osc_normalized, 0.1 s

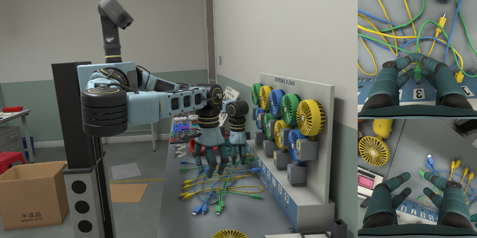R 373 -306 963, 0 0 -100, -48 88 0, 25, tips 19 -21 131, 19 21 131, -19 21 131, -19 -21 131. L 518 13 857, -1 2 -100, 7 100 2, 0, tips 18 2 130, 19 -7 131, -19 -12 131, -19 14 130. Base. Camera 304 -1063 1288, -2 98 -22, 100 0 -7

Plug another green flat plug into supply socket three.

[0.000, 0.000, 0.000, 0.000, 0.000, 0.000, 0.54, 0.000, 0.000, 0.000, 0.000, 0.000, 0.000, 0.000, 0.000, 0.000, 0.000, 0.000, 0.000, 0.004, -0.001, -0.004, 0.000, 0.000, 0.000, 1.00, 0.000, 0.000, 0.000, 0.000, 0.000, 0.000, 0.000, 0.000, 0.000, 0.000, 0.000, 0.000, 0.000, 0.000, 0.000]
